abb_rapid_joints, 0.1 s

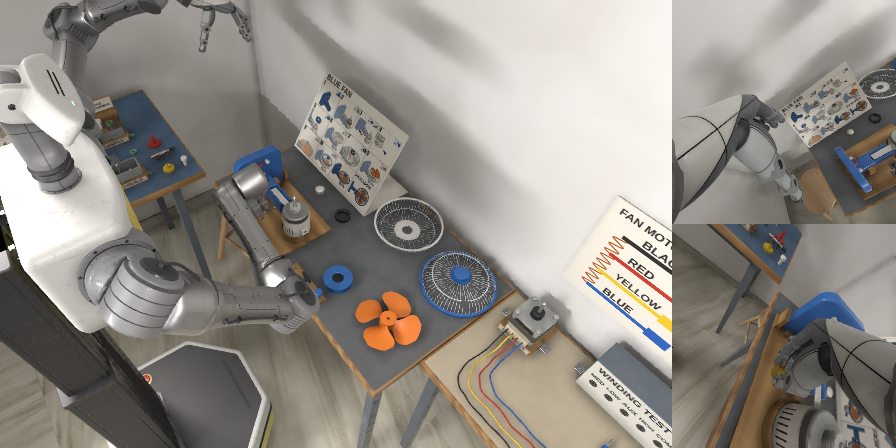R joints 42 8 -68 106 29 -78 7, 457 169 886, 14 -15 -98, 18 98 -13, 11, tips 16 36 135, 26 66 136, 7 62 135, -12 56 130. L joints 45 87 -8 130 84 -93 53, 529 385 1314, 0 0 -100, -100 0 0, 104, tips 9 10 133, 25 -112 135, 7 -113 135, -11 -113 131. Torso joints 812. Base. Camera 122 -718 1959, 36 52 -77, 83 -56 1
T_ROB_R: MoveAbsJ [41.6,7.8,-68.3,106.1,29.3,-78.1,6.7], vmax, fine, tool0;
T_ROB_R: g_MoveTo 11.4;
T_ROB_R: Set_thumb [16.2,36.4,134.6];
T_ROB_R: Set_index [26.2,66.2,136.2];
T_ROB_R: Set_middle [6.8,61.7,135.5];
T_ROB_R: Set_ring [-11.8,55.7,130.0];
T_ROB_L: MoveAbsJ [45.1,87.2,-7.9,129.7,84.3,-93.0,52.5], vmax, fine, tool0;
T_ROB_L: g_MoveTo 103.7;
T_ROB_L: Set_thumb [8.8,9.9,133.1];
T_ROB_L: Set_index [24.9,-112.5,134.8];
T_ROB_L: Set_middle [6.5,-112.6,135.3];
T_ROB_L: Set_ring [-11.4,-113.3,131.3];
Set_torso [812.3];
Set_base [0.0,0.0,0.0];

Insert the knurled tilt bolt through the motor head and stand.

T_ROB_R: g_MoveTo 0.0;
T_ROB_R: Set_thumb [16.2,55.4,128.3];
T_ROB_R: Set_index [23.0,49.7,130.1];
T_ROB_R: Set_middle [6.7,60.3,134.9];
T_ROB_R: Set_ring [-11.8,55.6,129.9];
Set_base [0.2,0.1,0.0];
